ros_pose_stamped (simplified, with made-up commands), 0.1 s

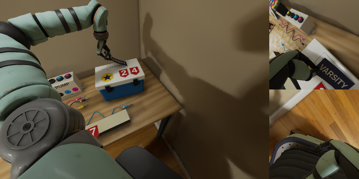R 57 -210 404, 35 82 -45, -28 -37 -89, 81, tips 13 -10 103, 18 89 104, 3 90 105. L 436 462 1043, 38 -31 -87, 69 -52 50, 0, tips 14 -43 102, 14 -51 104, 6 -38 53. Base. Head 36 44. Camera 131 49 1347, 48 42 -77, 58 -81 -8
right_pose: {position: {x: 0.0573, y: -0.2102, z: 0.4036}, orientation: {x: -0.825, y: 0.217, z: -0.078, w: 0.517}}
right_gripper: {position: 0.0806}
right_thumb: {thumb_x: 0.0126, thumb_y: -0.0104, thumb_z: 0.1033}
right_index: {index_x: 0.0178, index_y: 0.0891, index_z: 0.1043}
right_middle: {middle_x: 0.0034, middle_y: 0.0897, middle_z: 0.1053}
left_pose: {position: {x: 0.4361, y: 0.4624, z: 1.0430}, orientation: {x: 0.866, y: 0.429, z: 0.107, w: 0.233}}
left_gripper: {position: 0.0000}
left_thumb: {thumb_x: 0.0139, thumb_y: -0.0434, thumb_z: 0.1019}
left_index: {index_x: 0.0141, index_y: -0.0510, index_z: 0.1040}
left_middle: {middle_x: 0.0056, middle_y: -0.0378, middle_z: 0.0526}
base: {forward: 0.0000, left: 0.0000, turn_left: 0.000}
head: {pan: 0.626, tilt: 0.769}

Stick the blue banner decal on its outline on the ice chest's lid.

right_pose: {position: {x: 0.0574, y: -0.2102, z: 0.4035}, orientation: {x: -0.824, y: 0.217, z: -0.078, w: 0.517}}
right_thumb: {thumb_x: 0.0126, thumb_y: -0.0103, thumb_z: 0.1033}
right_index: {index_x: 0.0178, index_y: 0.0890, index_z: 0.1043}
right_middle: {middle_x: 0.0034, middle_y: 0.0896, middle_z: 0.1053}
left_pose: {position: {x: 0.4344, y: 0.4635, z: 1.0325}, orientation: {x: 0.872, y: 0.433, z: 0.094, w: 0.210}}
left_gripper: {position: 0.0005}
left_thumb: {thumb_x: 0.0156, thumb_y: -0.0535, thumb_z: 0.0969}
left_index: {index_x: 0.0156, index_y: -0.0387, index_z: 0.0993}
left_middle: {middle_x: 0.0056, middle_y: -0.0378, middle_z: 0.0525}
base: {forward: -0.0001, left: 0.0000, turn_left: 0.000}
